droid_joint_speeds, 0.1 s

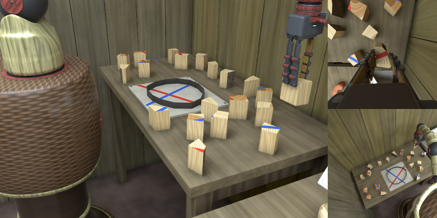R joints 11 45 15 60 0 58 -119, 781 -144 180, 2 0 -100, 95 30 2, 38. Torso joints 194. Base. Camera 258 -904 497, 15 88 -44, 98 -17 -1

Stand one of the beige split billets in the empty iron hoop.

[-0.16, -0.54, 0.26, 0.61, 0.06, -0.32, 1.29, 0.75, 0.000, 0.000, 0.000, 0.00]
